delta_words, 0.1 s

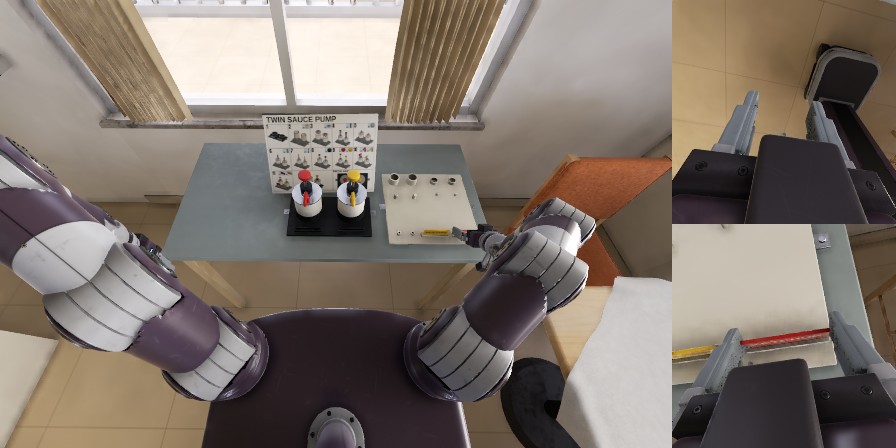R 481 832 487, -1 71 71, 100 1 0, 93. L -465 653 264, 1 100 -1, 100 -1 2, 54. Base. Head 0 58. Camera 868, 0 85 53, 100 0 0

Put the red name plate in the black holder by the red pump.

R away 1 tipaway 0 close 38 L right 0 tipaway 0 B500500500
